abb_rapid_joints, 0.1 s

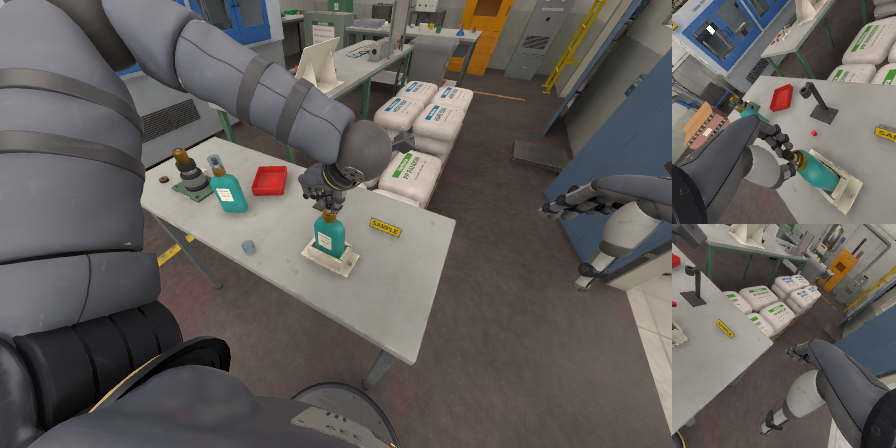R joints 85 56 -47 134 -100 100 -117, 416 -177 1156, 3 9 -100, 98 17 5, 96, tips 15 -12 123, 21 106 124, 4 106 125, -13 107 122, -28 104 102. L joints 132 31 -123 125 89 -95 140, 447 191 1060, 3 4 -100, -55 -83 -6, 15, tips 20 -32 124, 25 -65 126, 6 -60 125, -10 -43 56, -22 -42 51. Torso joints 688. Camera 122 32 1397, 61 27 -74, 40 -92 0
T_ROB_R: MoveAbsJ [85.3,56.0,-46.6,134.5,-99.5,99.9,-116.5], vmax, fine, tool0;
T_ROB_R: g_MoveTo 96.0;
T_ROB_R: Set_thumb [14.9,-12.1,123.1];
T_ROB_R: Set_index [21.1,105.7,124.2];
T_ROB_R: Set_middle [3.9,106.3,125.3];
T_ROB_R: Set_ring [-12.5,106.7,121.6];
T_ROB_R: Set_little [-28.2,104.4,102.2];
T_ROB_L: MoveAbsJ [131.5,30.7,-122.5,125.4,88.6,-94.9,140.1], vmax, fine, tool0;
T_ROB_L: g_MoveTo 15.0;
T_ROB_L: Set_thumb [19.8,-32.2,123.9];
T_ROB_L: Set_index [24.6,-64.7,126.1];
T_ROB_L: Set_middle [6.0,-59.7,124.8];
T_ROB_L: Set_ring [-10.0,-43.1,55.9];
T_ROB_L: Set_little [-21.9,-41.5,51.2];
Set_torso [687.6];

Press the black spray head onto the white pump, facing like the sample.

T_ROB_L: g_MoveTo 36.4;
T_ROB_L: Set_thumb [16.1,-22.7,123.9];
T_ROB_L: Set_index [24.0,-74.4,125.1];
T_ROB_L: Set_middle [6.0,-74.3,124.7];
T_ROB_L: Set_ring [-10.0,-41.4,61.2];
T_ROB_L: Set_little [-21.4,-39.9,55.8];
